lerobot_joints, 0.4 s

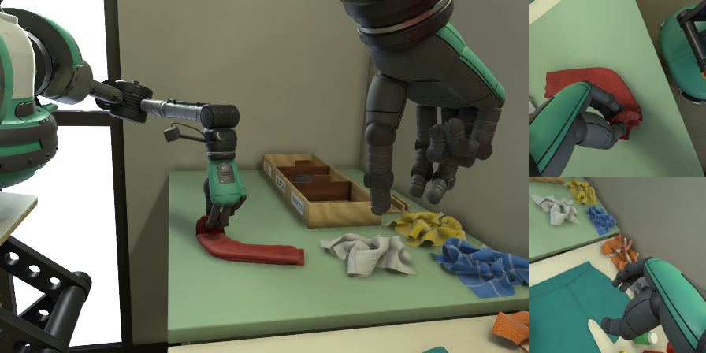R joints -4 103 23 101 112 -61 -12, 503 -380 278, -1 1 -100, 89 45 0, 49, tips 15 15 125, 23 79 126, 6 79 126, -10 40 66, -22 39 59. L joints 66 56 -70 118 74 -84 -17, 397 179 44, -12 46 -88, -22 85 48, 0, tips 17 -44 122, 24 -58 125, 5 -54 123, -10 -43 56, -22 -42 51. Torso joints 219. Base. Camera 312 -685 377, 22 94 -26, 98 -21 4
{"right_j1.pos": -3.6, "right_j2.pos": 103.2, "right_j3.pos": 22.8, "right_j4.pos": 101.0, "right_j5.pos": 112.3, "right_j6.pos": -61.0, "right_j7.pos": -12.0, "right_grip.pos": 51, "right_thumb_x.pos": 15.1, "right_thumb_y.pos": 14.8, "right_thumb_z.pos": 124.7, "right_index_x.pos": 23.3, "right_index_y.pos": 78.9, "right_index_z.pos": 125.5, "right_middle_x.pos": 6.2, "right_middle_y.pos": 79.3, "right_middle_z.pos": 125.5, "right_ring_x.pos": -10.1, "right_ring_y.pos": 40.4, "right_ring_z.pos": 65.8, "right_little_x.pos": -21.7, "right_little_y.pos": 38.9, "right_little_z.pos": 59.4, "left_j1.pos": 66.5, "left_j2.pos": 55.8, "left_j3.pos": -69.6, "left_j4.pos": 117.9, "left_j5.pos": 73.8, "left_j6.pos": -83.9, "left_j7.pos": -16.8, "left_grip.pos": 0, "left_thumb_x.pos": 17.3, "left_thumb_y.pos": -44.5, "left_thumb_z.pos": 122.1, "left_index_x.pos": 24.4, "left_index_y.pos": -57.7, "left_index_z.pos": 125.1, "left_middle_x.pos": 5.1, "left_middle_y.pos": -54.0, "left_middle_z.pos": 123.5, "left_ring_x.pos": -10.0, "left_ring_y.pos": -42.6, "left_ring_z.pos": 56.1, "left_little_x.pos": -21.9, "left_little_y.pos": -42.0, "left_little_z.pos": 50.8, "t1.pos": 219.1, "forward.pos": 0.0, "left.pos": 0.0, "turn_left.pos": 0.0}

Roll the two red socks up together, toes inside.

{"right_j1.pos": -3.6, "right_j2.pos": 103.2, "right_j3.pos": 22.8, "right_j4.pos": 101.0, "right_j5.pos": 112.4, "right_j6.pos": -61.0, "right_j7.pos": -12.0, "right_grip.pos": 51, "right_thumb_x.pos": 15.3, "right_thumb_y.pos": 14.5, "right_thumb_z.pos": 124.7, "right_index_x.pos": 23.3, "right_index_y.pos": 78.9, "right_index_z.pos": 125.5, "right_middle_x.pos": 6.2, "right_middle_y.pos": 78.9, "right_middle_z.pos": 125.5, "right_ring_x.pos": -10.2, "right_ring_y.pos": 40.5, "right_ring_z.pos": 65.5, "right_little_x.pos": -21.3, "right_little_y.pos": 38.3, "right_little_z.pos": 58.7, "left_j1.pos": 70.9, "left_j2.pos": 43.9, "left_j3.pos": -75.2, "left_j4.pos": 111.3, "left_j5.pos": 68.5, "left_j6.pos": -97.5, "left_j7.pos": -10.9, "left_grip.pos": 0, "left_thumb_x.pos": 18.2, "left_thumb_y.pos": -65.5, "left_thumb_z.pos": 112.1, "left_index_x.pos": 21.5, "left_index_y.pos": -44.5, "left_index_z.pos": 120.0, "left_middle_x.pos": 5.1, "left_middle_y.pos": -45.2, "left_middle_z.pos": 119.0, "left_ring_x.pos": -10.1, "left_ring_y.pos": -42.8, "left_ring_z.pos": 56.1, "left_little_x.pos": -21.5, "left_little_y.pos": -42.1, "left_little_z.pos": 50.6, "t1.pos": 219.1, "forward.pos": 0.1, "left.pos": 0.0, "turn_left.pos": 0.0}
